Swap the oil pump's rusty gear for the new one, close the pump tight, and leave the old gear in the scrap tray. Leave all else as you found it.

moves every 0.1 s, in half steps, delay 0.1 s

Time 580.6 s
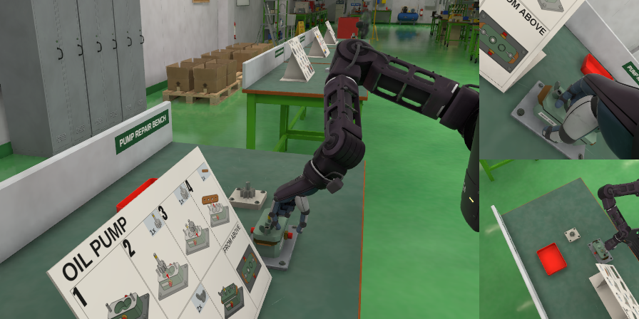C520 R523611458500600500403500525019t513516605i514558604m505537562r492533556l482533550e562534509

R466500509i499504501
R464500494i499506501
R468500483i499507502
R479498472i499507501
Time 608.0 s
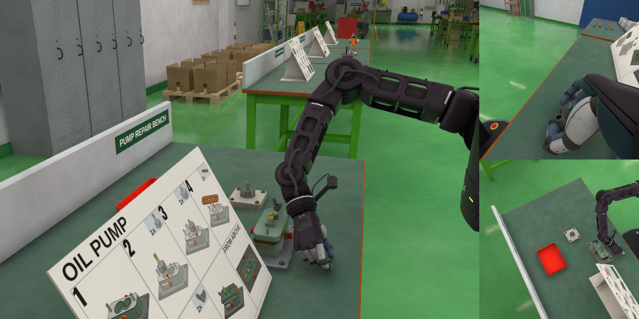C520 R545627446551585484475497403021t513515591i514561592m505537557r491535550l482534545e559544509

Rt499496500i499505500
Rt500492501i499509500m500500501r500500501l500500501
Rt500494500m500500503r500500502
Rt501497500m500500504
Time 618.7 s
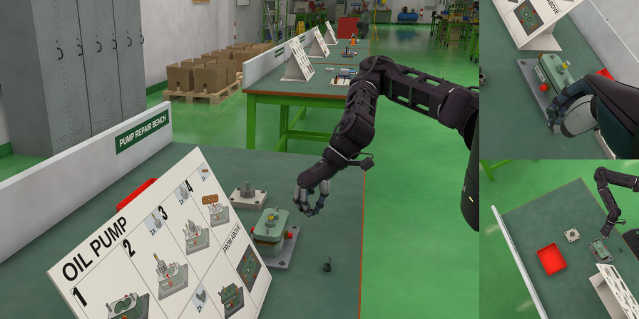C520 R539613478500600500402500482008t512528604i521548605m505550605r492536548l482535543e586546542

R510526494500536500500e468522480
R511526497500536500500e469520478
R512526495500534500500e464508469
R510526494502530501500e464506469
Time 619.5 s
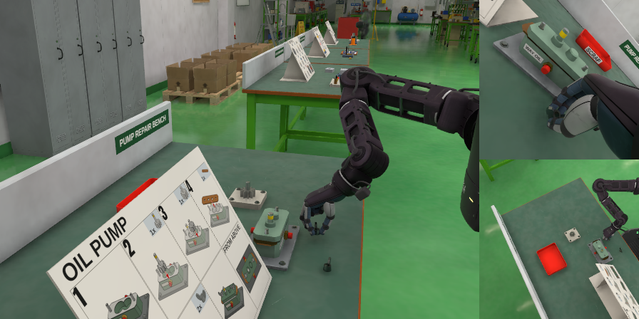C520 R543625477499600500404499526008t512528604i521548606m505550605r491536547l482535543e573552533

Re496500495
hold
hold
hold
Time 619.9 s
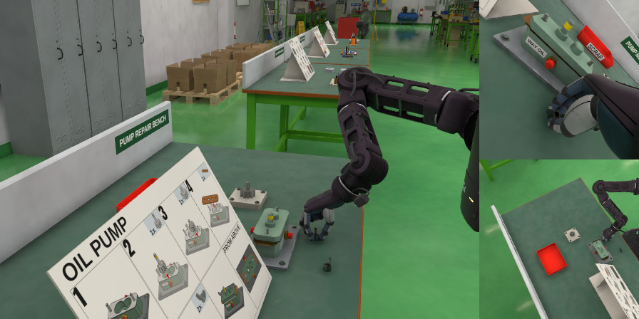C520 R543628477499600500404499527008t512528604i521548605m505550605r491536547l481535543e572552531

Rt501505499i499497499m500498499
Rt500501500i500501500m500499500
R501502498t500498500i500502500m500502500
Rt500496500i500504500m500504500
Rt500491500i500511500m500509500r500500501l500500501
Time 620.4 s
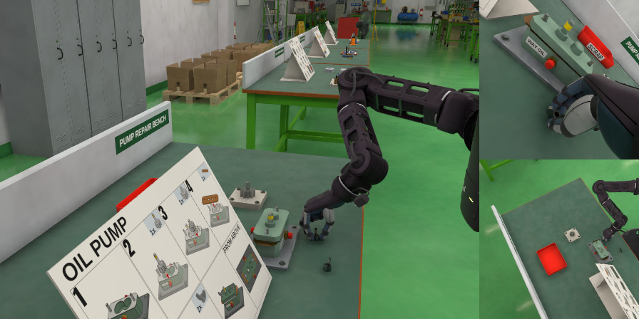C520 R543628477499600500404499527010t512527604i521549606m506551605r491536547l481535543e572552531

Rt501490500i500512500m500508500r501497503l501498502
Rt501490500i500512499m500504500r500498505l501499504
Rt501492500i499508499r500499503
R501490498t501483499i498513499m500510500r500500502l500500502e499482497
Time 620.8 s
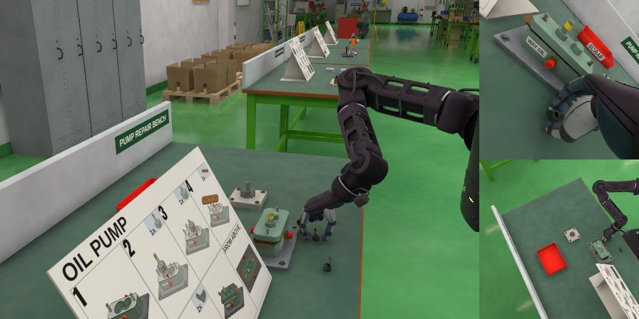C520 R543628477499600500404499527027t512520604i521560605m506559605r492534550l482533545e572552531

R502468496t501470498i499519500m500525499r500501503l500500501e501456494
R493442492501498498500t500478500i500518501m500524500l500500501e506434489
R477422483t499490501m500515500r500501503l500500501e509424487
R458418473t499501501r500500502l500500501e503432477
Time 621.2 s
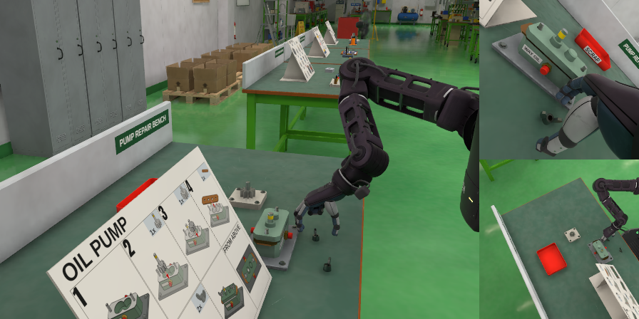C520 R542621477500600500404500526072t513495604i520579605m506579605r491534553l482533547e572544530

R439428462l500500501e492446464
R423442462t500502500m500499500l500500501e485462460
R414458474r500499501l501500501e484478466
R422472489
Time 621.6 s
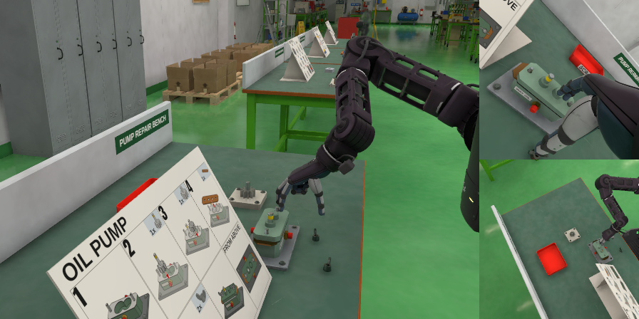C520 R530606470501600500403500526075t512496605i520583605m506583605r492534555l481533548e571532523

R444488503l501500501
R467498507
R487500502
hold
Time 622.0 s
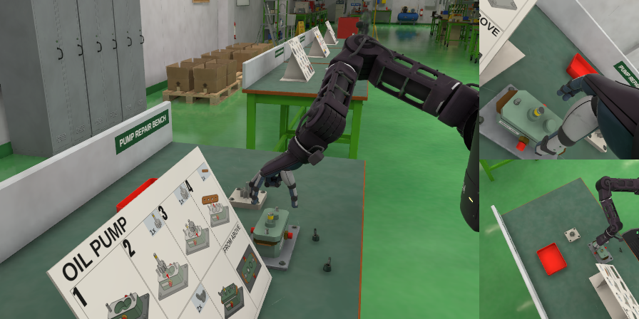C520 R516603470501600500403501526074t512496605i520583605m506583605r492533556l482533550e569532520

hold
hold
R501516498
R501532498
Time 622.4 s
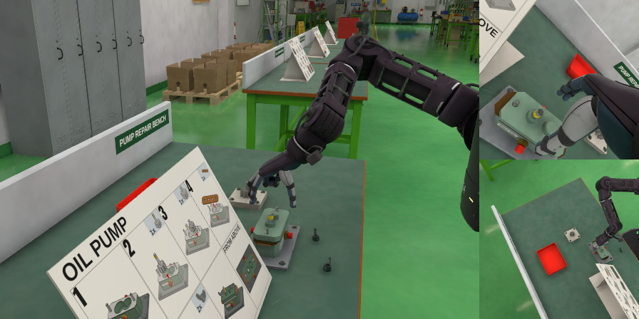C520 R516603470500600500403500526074t512496605i520583605m506583605r492533556l482533550e569532520

R501544498
R501546498
R501538498e490522497
R503528499501498503500e493514496
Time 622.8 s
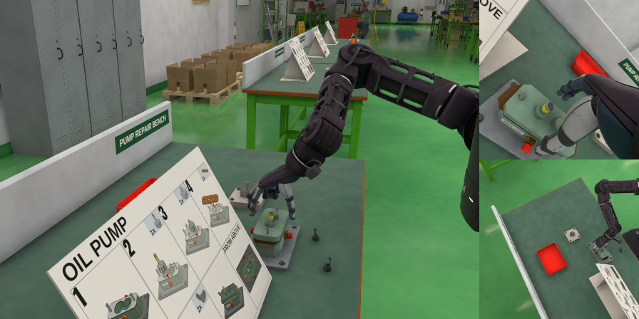C520 R516612470500600500403500526074t512496605i520583605m506582605r492533556l482533550e566539519

R503516499
R501506498500500500500
hold
hold
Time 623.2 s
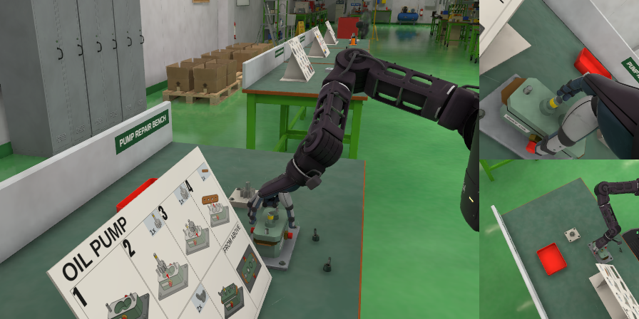C520 R516615471500600500403500525074t512496605i520583605m506582605r492533556l482533550e565540519

R502498496t500505500i500496500m500495500
hold
Ri500496500m500495500
Rt500504500i500496500m500495500
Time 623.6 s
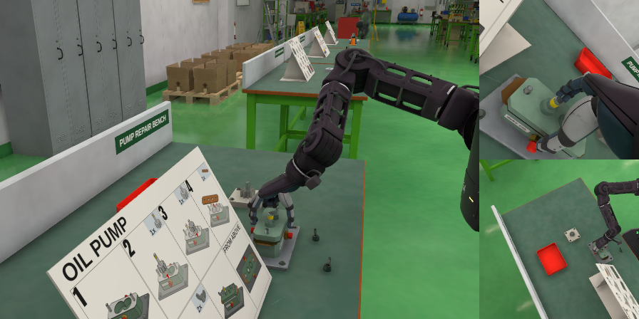C520 R516615470500600500403500526066t513500605i520579606m506578605r492533556l482533550e565540519

Rt500505500i500496500m500495500
Ri500496500m500495500
Rt500504500i500496500m500495500
Rt500504500i500496500m499500500
Rt500499500i500496500m500501500
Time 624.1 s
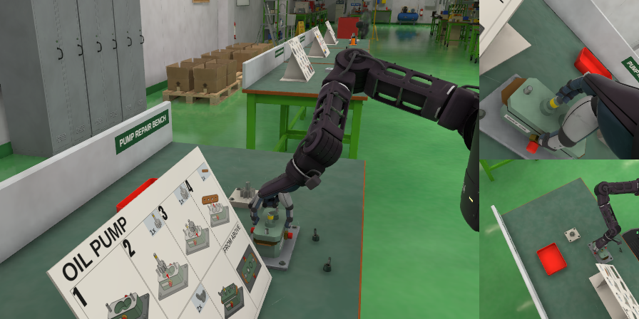C520 R516615470500600500403500526056t513505605i520574605m505574605r492533556l482533550e565540519

Rt500504500i500499500m500497500
Rt501516499i500493500m500490499r500500498l500500499
Rt502528496i499487499m500486497l500500498
R501496498t502531494i499485499m499485497r500500497
R501484498t502532493i499484498m499483496l501500498
R501468498i499484498r500500498l501500498
R502458496r500500498
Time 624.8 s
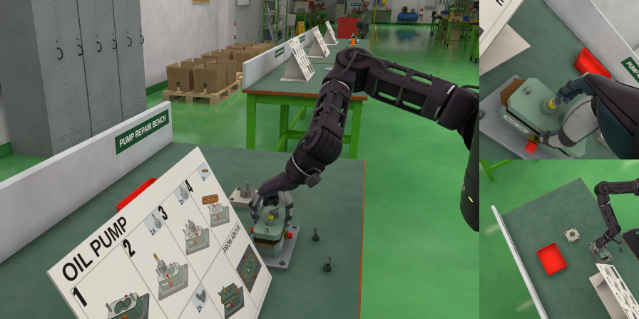C520 R516614470500600500403500526052t513508605i520572605m505572605r492533553l482533547e565539519

R502454496r500500498l500500498
R502456496
R503458499r500500498l500500498
R504460505e518472505
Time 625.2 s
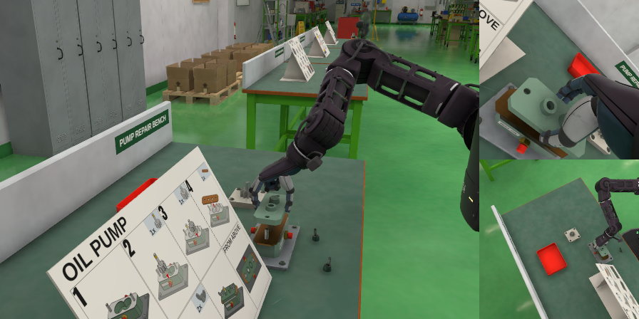C520 R516605470500600500403500526052t513508605i520572605m505572605r492533551l482533545e568534520

R509466516e524476515
R519482544r500501498l500501499e535490540
R527498572e549502561
R535508590e564512571
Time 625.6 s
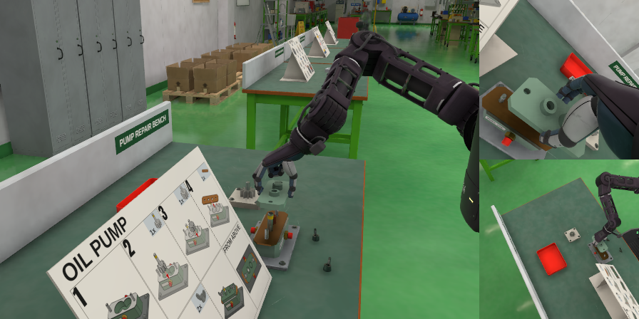C520 R519600478500600500403500526052t513508605i520572605m505572605r492534549l482534544e573530524

R539508596e575518575
R540508599e583534577
R539512596r500501499l500501499e588546573
R536528593e586560565
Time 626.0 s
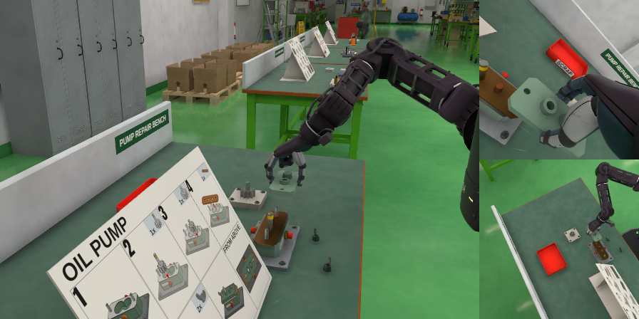C520 R528602502500600500403500525052t513508605i520572605m505572605r492534548l482535543e594537544

R533544586e577564551
R526566569e555558532
R519580549e538562523
R512574529m500483497r499501499
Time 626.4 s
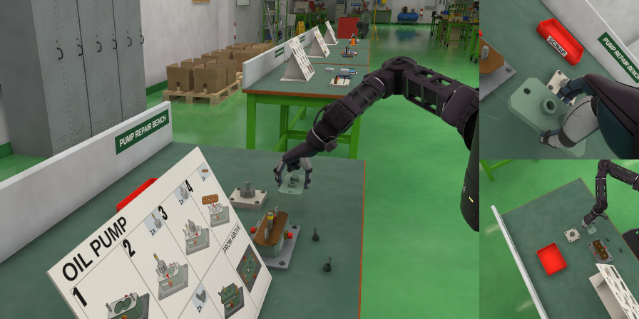C520 R533614516500600500403500525052t513508605i520572605m505572605r492535547l482535543e605547551

R508560518
R505544507
R502530501
R502516496
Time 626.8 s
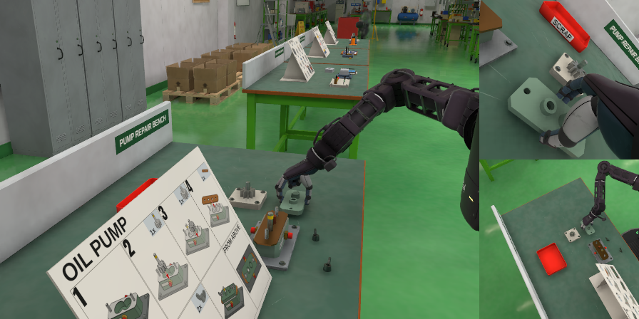C520 R535626520500600500403500526052t513507605i520572605m505572605r491536547l482535543e607556553

hold
R501498498
hold
R501500498t500524496i499488499m500487497
Rt500508500i500496500m500496500
Rt500499500i500501500m500501500
Rt500497500i500503500m500503500
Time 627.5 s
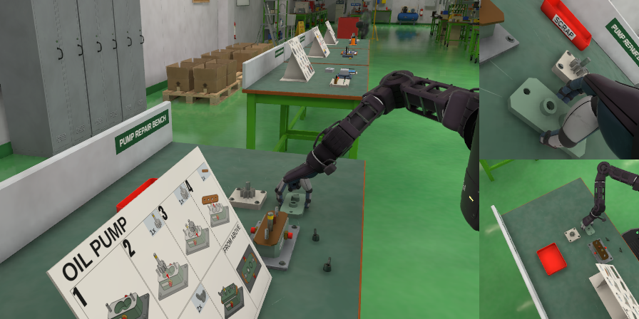C520 R535628520500600500403500526053t512507605i520572605m505572605r491536547l482535542e606557553

Rt500496500i500505500m500505500
Rt500491500i500509500m500509500r500500503l500499503
Rt500494500i500505500m500506500r500499503
Rt500497500i500501500m500501500r500498506l501498505
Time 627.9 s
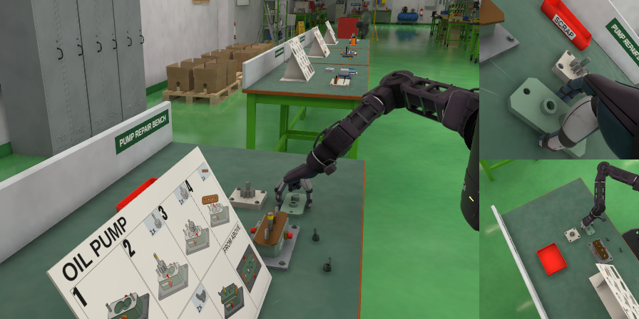C520 R535628520500600500403500526068t512500605i520580605m505580606r491535548l482535544e606557553

R501496498t500506500i500493500m500494500r500498507l501498506
R501478498t500511500i500488500m500488500
R498456495t500511500i500488500m500488500
R493434480t500511500i500488500m500488500
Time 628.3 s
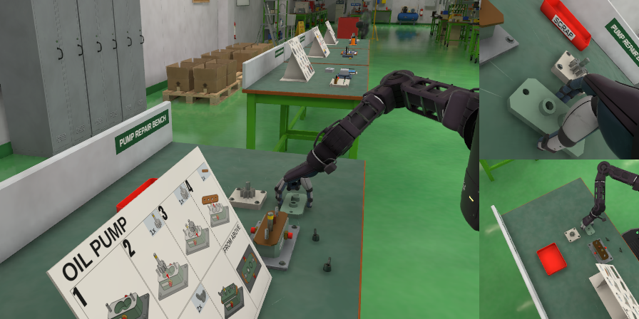C520 R535626520500600500403500526059t513503605i520574605m505575606r491533555l482533550e607556553

R483424459t500510500i500495500m500495500e480462491
R472436435t500505500i500495500m500494500e450458480
R464454415500500500500t500503500i500497500e424462463
R461464404495500502500t500499500i500499500m500499500
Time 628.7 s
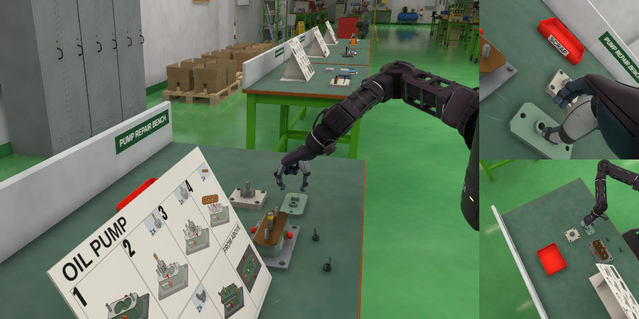C520 R531612512500600500403499526037t512515605i520564605m505565606r491533556l482532550e602549551

R461470404487500502500t501508499i500496500m500496499r500501499l500500499
R466482411478500506500t500503500i500499500m500499500
R472496421470500509500t500508498i500495499m500495498
R477502429466500509500t500498500i500501500m500501500e475518487
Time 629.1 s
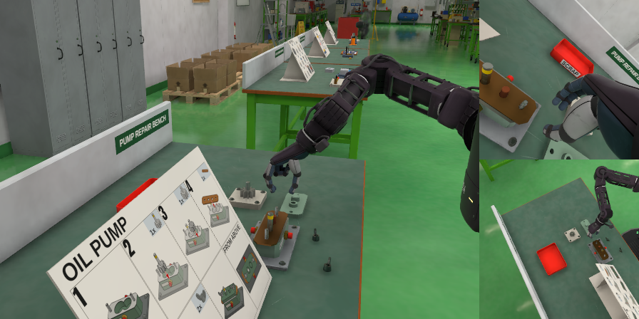C520 R523606492497600491403500526029t513519604i520560605m505561605r491534555l482533550e587546543

R481502435466500509500t500498500i500501500m500501500r500500501
R485502448473500508500
R490502467483500507500
R496500482
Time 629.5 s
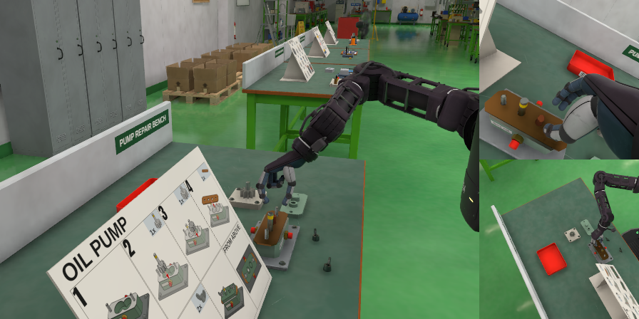C520 R518606478492595469403500526030t513518604i520561605m505561605r491534555l482533550e582550540

hold
hold
hold
R503518499t500503500i500499500m500499500
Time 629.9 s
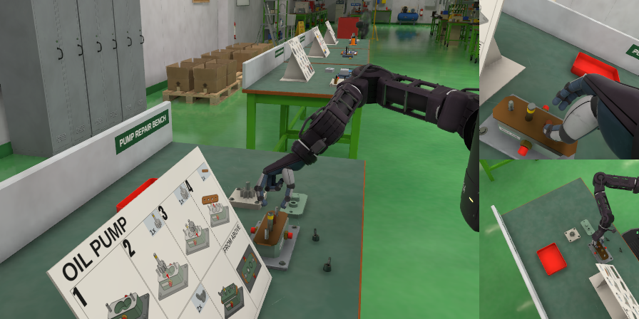C520 R517606476490593466403500526031t513518604i520561605m505561605r491534556l482533550e581551540

R504536497t501512498i499494499m500495499r500500498l500501499
R501542498t500504500i500498500m500498500r500500499l501500500
R499536497t501513497i499493499m500493498r500500498l500500499
R501520498t500502500i500499500m500498500r500500501l500500501
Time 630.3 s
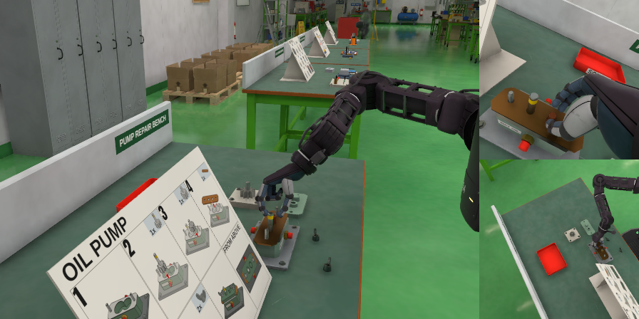C520 R517614476490593466403500526020t513525604i519557605m505558605r491534555l482533549e581555540

R502506496498500499500t499496501i500500501m500500501l500500501
Rt499492502i501503501
R501500498500500500500
Rm500503501
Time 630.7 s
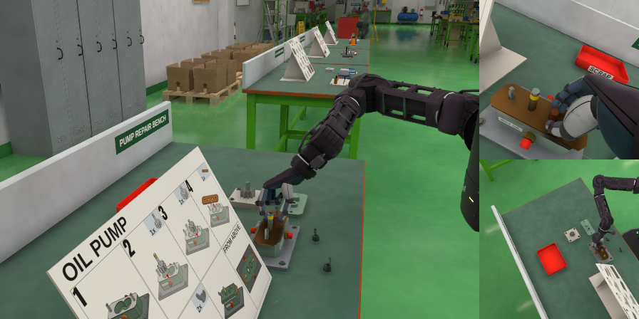C520 R518615475491593465403500526021t513523604i520557606m505556605r491534556l482533550e581557540

Rt500499500
R498502499t500506500i500494500m500497501
hold
Ri500494500m500496501
R502502496t500505500i500494500m500495500
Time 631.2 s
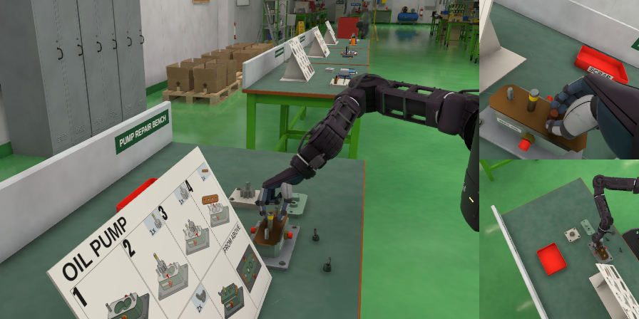C520 R517615476490593465403500526015t513526605i520553606m506554605r491534556l482533550e581557540

Rt500505500i500494500m500495500
Rt500505500i500494500m500495500
Rt500500499i500493499m500495500
Rt500502499i499497499m500499500
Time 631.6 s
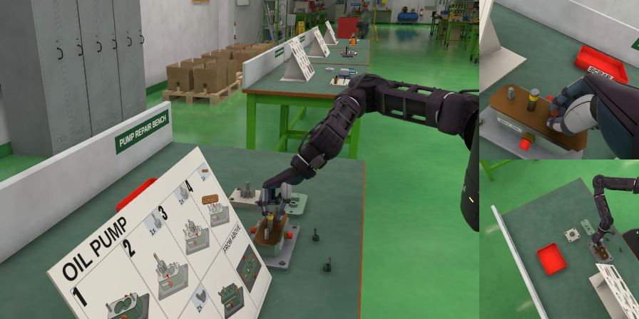C520 R517615476490593465403500526007t512529605i521548606m506549605r491534556l482533550e581557540

Rt501509497i498495498m499498499r500500499l500500499
Rt502516495i498493497m499496497r500500497l501500498
Rt502519493i498491496m499493496
Rt502518494i498490496m500494497l501501498
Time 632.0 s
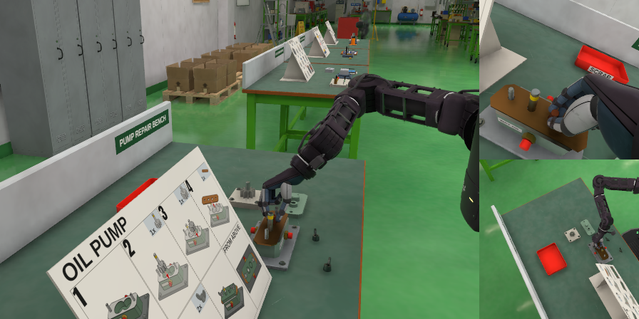C520 R517615475491593465403500526005t512530604i520547606m505547604r491534554l482533549e581557540

Rt501512496i498493497m500496499r500500498l501500498
R501494498499500502500t502513496i498492497r500500498
R501488498497500505500t502515495i497491497m499495498r500500498l500500498
R501482498494500506500t502513496i498491497r500500498l500500498e511496508
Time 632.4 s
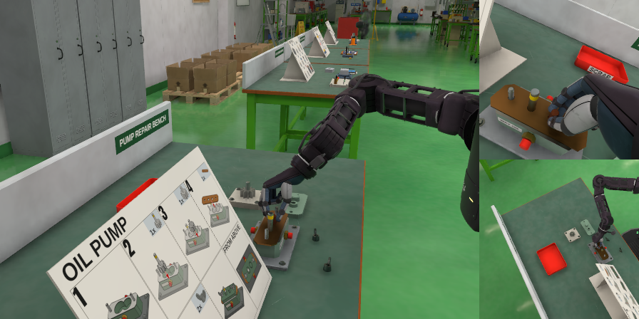C520 R517615476490593465403499526004t512530604i521547606m505548605r492534552l483533547e581557540

R503478499494500506500t502515495i497490496r500500498e511490508
R503476499494500506500t503516494i498489495m500494497r500500498l500500498
R501474498495500504500r500501498
R501472498l500501499
